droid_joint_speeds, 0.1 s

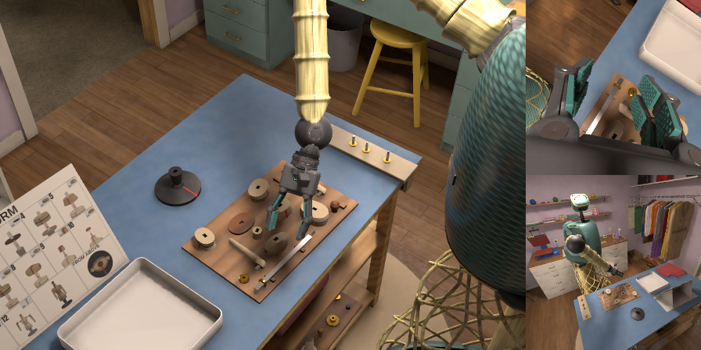R joints 115 35 24 134 -25 18 109, 504 -59 185, 22 65 -73, 96 -29 4, 62. Torso joints 825. Base. Camera 445 940 1400, 8 -69 -72, -100 -9 -2

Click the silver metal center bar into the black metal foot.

[-0.56, 0.27, 0.05, -0.07, -0.32, 0.65, 0.25, 0.45, -0.008, 0.000, 0.000, 0.00]
